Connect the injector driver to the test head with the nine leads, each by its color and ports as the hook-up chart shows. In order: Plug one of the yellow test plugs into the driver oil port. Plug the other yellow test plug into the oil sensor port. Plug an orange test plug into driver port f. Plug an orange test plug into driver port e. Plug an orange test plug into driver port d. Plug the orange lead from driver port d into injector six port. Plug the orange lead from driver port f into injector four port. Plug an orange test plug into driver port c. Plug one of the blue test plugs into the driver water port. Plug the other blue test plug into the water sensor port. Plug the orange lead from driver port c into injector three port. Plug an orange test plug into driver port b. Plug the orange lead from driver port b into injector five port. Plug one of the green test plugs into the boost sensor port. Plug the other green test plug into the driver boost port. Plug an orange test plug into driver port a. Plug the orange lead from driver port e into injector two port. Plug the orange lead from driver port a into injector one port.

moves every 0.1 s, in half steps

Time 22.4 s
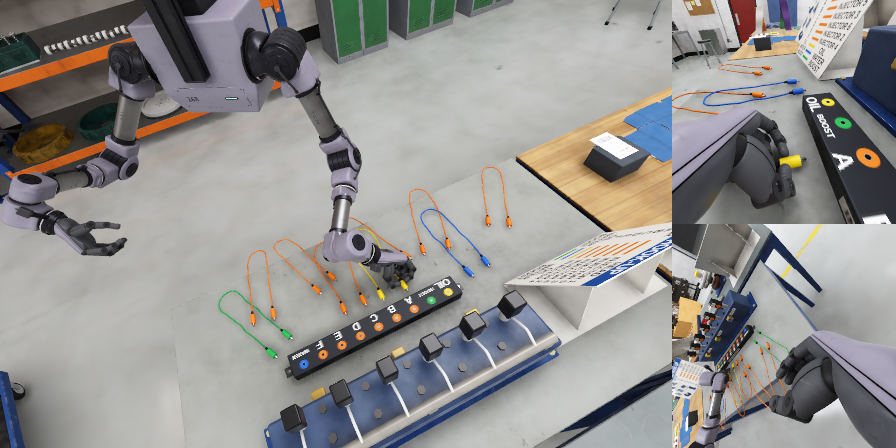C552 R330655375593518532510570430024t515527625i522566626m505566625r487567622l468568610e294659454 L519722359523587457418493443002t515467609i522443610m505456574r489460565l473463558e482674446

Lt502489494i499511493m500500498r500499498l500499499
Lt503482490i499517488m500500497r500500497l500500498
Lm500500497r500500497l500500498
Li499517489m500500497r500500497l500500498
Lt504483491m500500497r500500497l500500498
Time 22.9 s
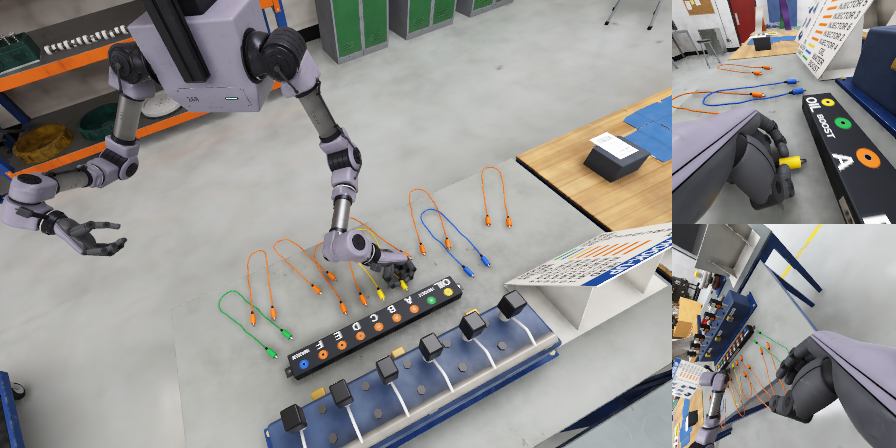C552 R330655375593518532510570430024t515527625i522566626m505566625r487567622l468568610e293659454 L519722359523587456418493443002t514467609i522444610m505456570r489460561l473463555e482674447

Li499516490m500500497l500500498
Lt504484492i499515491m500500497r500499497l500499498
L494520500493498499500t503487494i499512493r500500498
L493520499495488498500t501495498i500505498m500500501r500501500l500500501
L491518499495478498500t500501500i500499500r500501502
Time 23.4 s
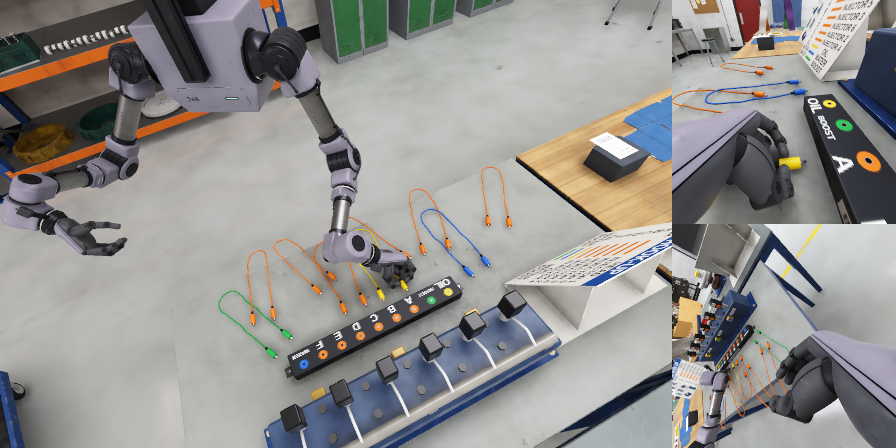C552 R331655375593518532510570430024t515527625i522566626m505566625r487567622l468568610e293659454 L519722359526586457421493439002t514467609i522444610m505456568r489460559l473463553e481674446

L486510502496488500500r500500502
L481498508496504500500t500501500i500498500
L481486516495504498500t500502500i500498500
L481474512495496498500t500503500i500497500
L483470505497492497500t501506500i501493500m500500502r500500502l500500502
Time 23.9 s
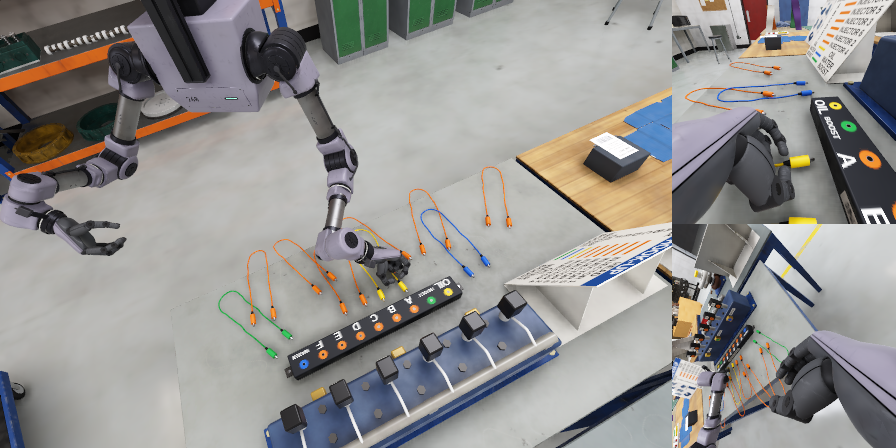C552 R330655375593518532510570430024t515527625i522566626m505566625r487567622l468568610e293659454 L515718361527586456423492437006t514470609i522441609m505456569r489460561l473463554e479675447

L484470504497492499500i501493500m500500504r500500504l500500503
L489484505500494500500t501502499m500500504r500500504l500500504
Lm500500503r500500503l500500503
L500500500i500499500m500500502r500500502
L500500500l500500501
hold
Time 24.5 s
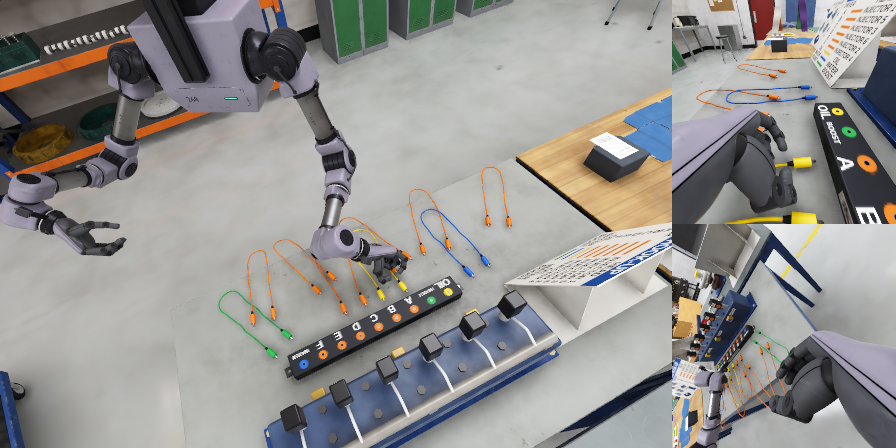C552 R330655375593518532510570430024t515527625i522566626m505566625r487567622l468568610e293659454 L513715361529585457425492434012t515473608i523435609m505456574r489460566l473463559e478675446

L509508494508508503500
L520516490516518507500
L525520488521522509500
L523520488523522508500
L515522490515514505500
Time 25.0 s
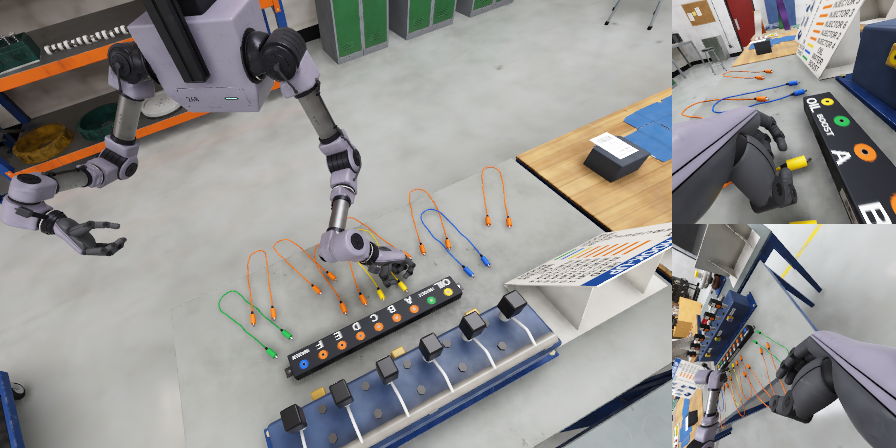C552 R330655375593518532510570430024t515527625i522566626m505566625r487567622l468568610e293659454 L517719360519592466417496445012t515473608i523435609m505456574r489460566l473463559e482673443

L509524494505506502500
L502522499
L501518502
L502510499
L502506499
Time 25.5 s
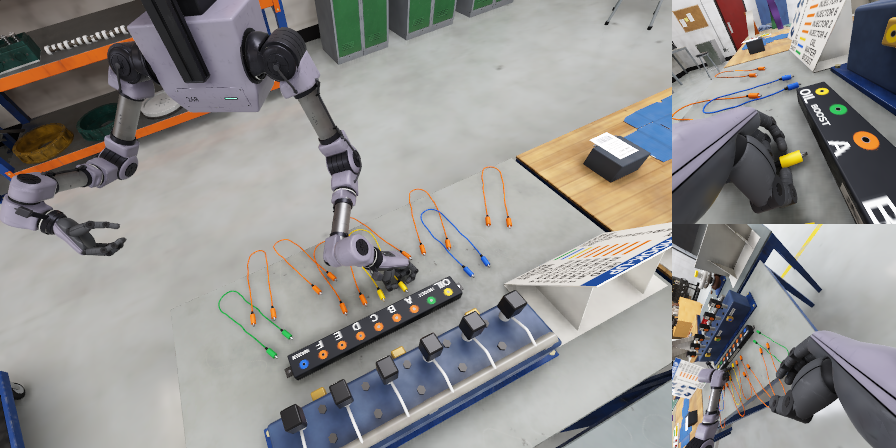C552 R330655375593518532510570430024t515527625i522566626m505566625r487567622l468568610e293659454 L518724359517593467415497447012t515473608i523435609m505456574r489460566l473463559e482673442

hold
Lt501499500i500501500
Lt501495500i500505500
hold
Li500505500
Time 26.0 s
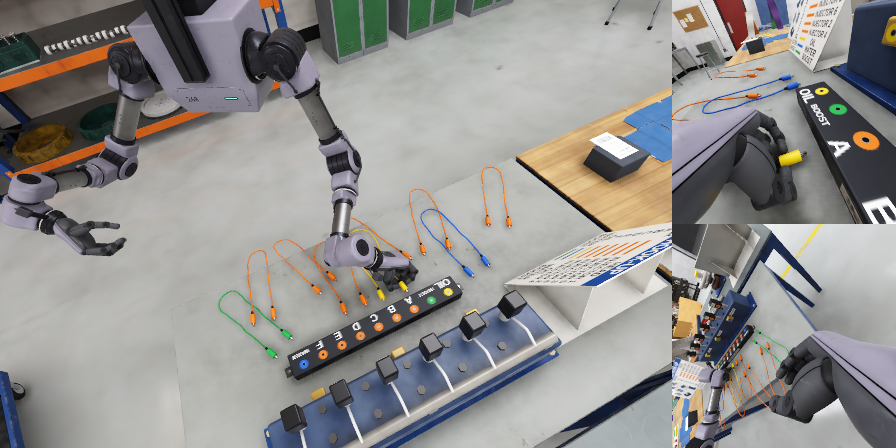C552 R330655375593518532510570430024t515527625i522566626m505566625r487567622l468568610e293659454 L518724359517593468415497447007t516469608i522438610m505456574r489460566l473463559e482673442

Li500505500
Lt500499500i500505500
Li500502499
Lt501491496i499508494m500500498r500500498l500499499
Lt502483491i499515489m500500497r500500497l500500497
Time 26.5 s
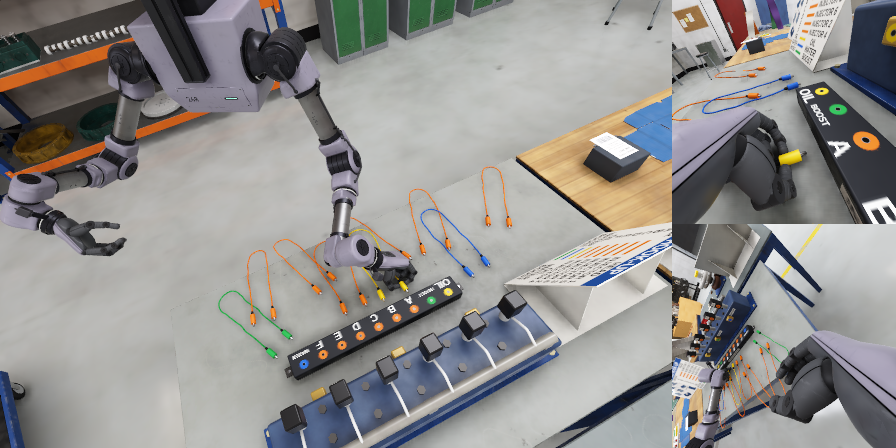C552 R330655375593518532510570430024t515527625i522566626m505566625r487567622l468568610e293659454 L519724359517593468415497447004t516468608i522442609m505456574r489460565l473462559e482673442

Lt503481490i499517489m500500497
Lt504481490i499518489m500500497r500500497l500500498
Lt504485493i499514492m500500497r500500497l500500498
Lt504487495i499512494m500500497l500500498
Lm500500497r500500497l500500498
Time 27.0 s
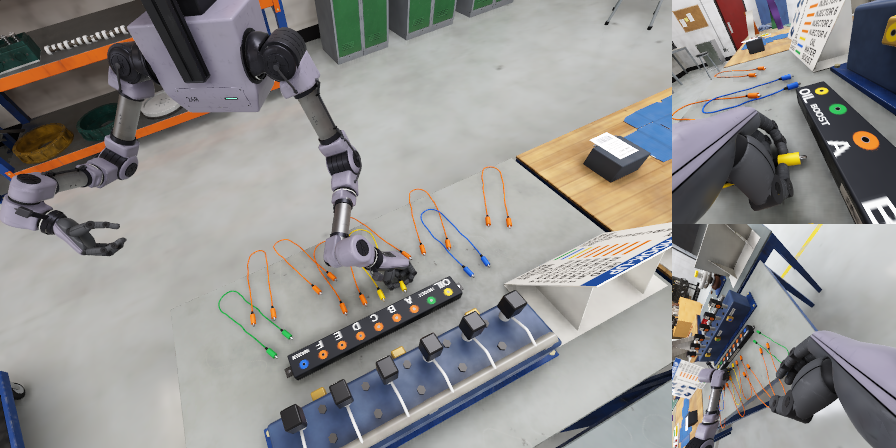C552 R330655375593518532510570430024t515527625i522566626m505566625r487567622l468568610e293659454 L518724359517593467415496447001t514466607i522444608m505456569r489460561l473462555e482673442

Lm500500497l500499498
Lt505485492i499514491m500500497r500499497l500499498
Lt505483491i499515490m500500497l500499498
Lt506481490i499517489r500499498l500499498
Lt505483492i499515491m500499498r500499499
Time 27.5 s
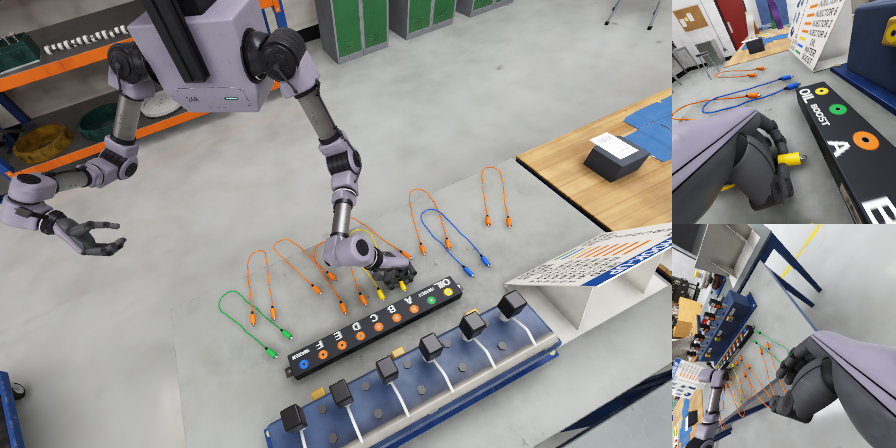C552 R330655375593518532510570430024t515527625i522566626m505566625r487567622l468568610e293659454 L518724359517593467415496447001t514466607i522444609m505456564r488459557l473461552e482673442

Lt506482491i499516490r500499499l500499499
Li499517489r500499499l500499499
L498494501r500499499
L497466503500498500500
L499434503499502498500t505485492i499514491
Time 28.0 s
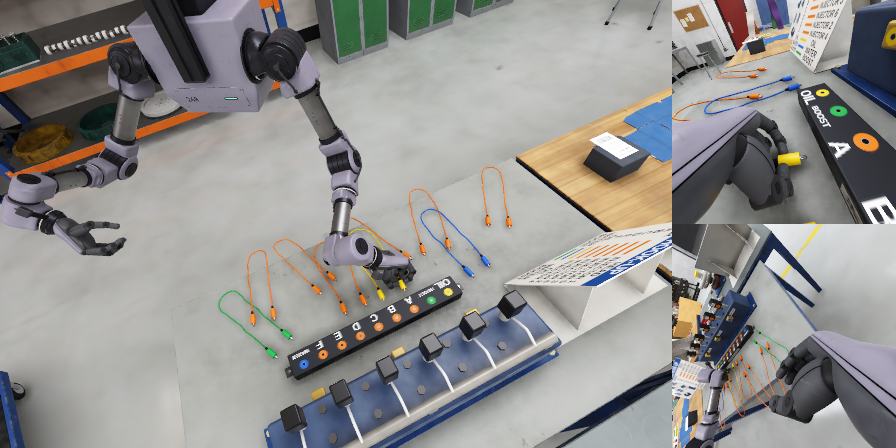C552 R330655375593518532510570430024t515527625i522566626m505566625r487567622l468568610e293659454 L518721359517593467416496446001t514466607i522444609m505455563r488457556l472460551e483673443

L508408503498516490500t505486493i499512492m500500499
L518402501499534477500t505485492i499514491
L529418497500550463500t506483491i499515490
L537442491505560455500i499516490
L538458487509564449500
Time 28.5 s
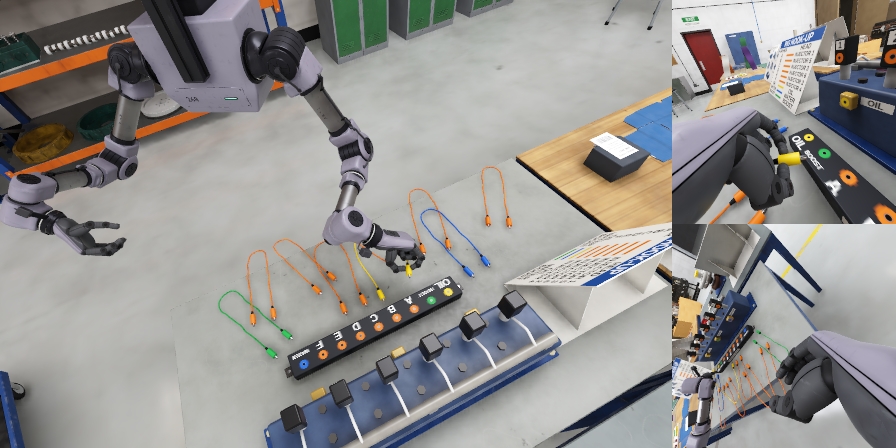C552 R330655375593518532510570430024t515527625i522566626m505566625r487567622l468568610e293659454 L524699359526588461404519477001t514466607i522444609m505455562r488457555l472460551e493669453

L533464486515562446500
L530470488521558444500
L528476489524556443500
L525480488526554442500
L525482488530550440500
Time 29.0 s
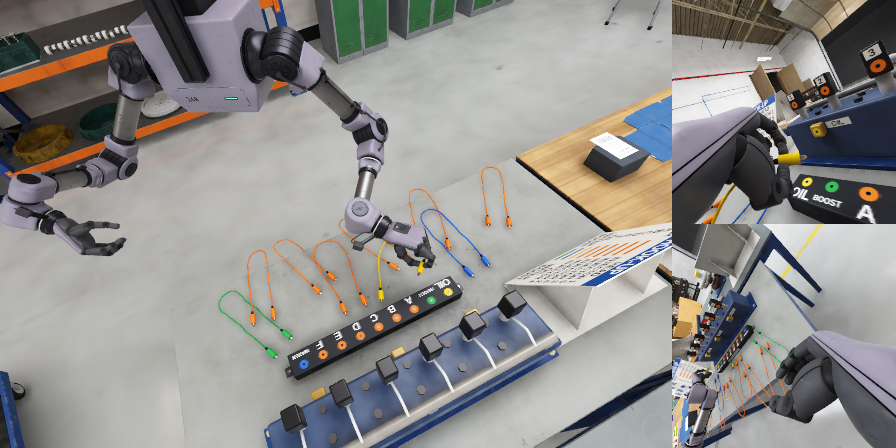C552 R330655375593518532510570430024t515527625i522566626m505566625r487567622l468568610e293659454 L533691355548578459428561533001t514466607i522444609m505455562r488457555l472460551e506661464

L523484488532548440500
L521488489534546439500
L521490489535546436500
L521494489535542436500
L521498489535540436500
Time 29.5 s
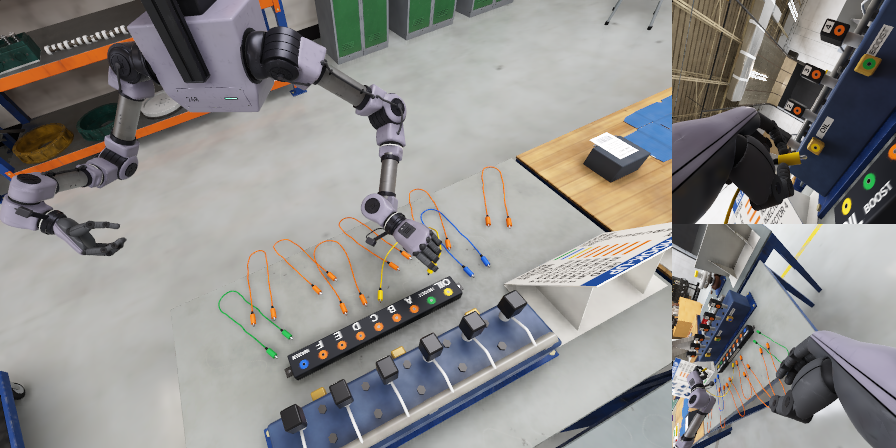C552 R330655375593518532510570430024t515527625i522566626m505566625r487567622l468568610e293659454 L539687352570557456490568572001t514466607i522444609m505455562r488457555l472460551e519648466

L523502487535538436500
L526510485535538436500
L527522482530536440500
L534544484523526456500
L536560488514512475500
